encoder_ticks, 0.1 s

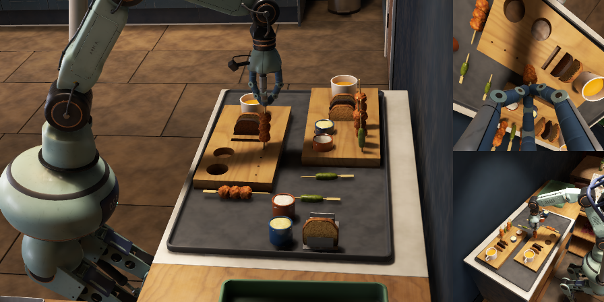R joints -14 16 88 -5 68 -75, 475 108 986, -2 -4 -100, -1 100 -4, 1, tips 0 -6 146, 8 5 147, -9 5 146. Torso joints 179. Base. Camera 717 -1623 1837, -18 85 -50, 98 16 -7
1886,2228,3045,1989,2822,1198,1,0,-6,146,8,5,147,-9,5,146,179,0,0,2048

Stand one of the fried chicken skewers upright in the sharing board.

1906,2202,3075,2019,2795,1172,0,0,-4,145,5,4,145,-6,3,145,179,0,0,2048
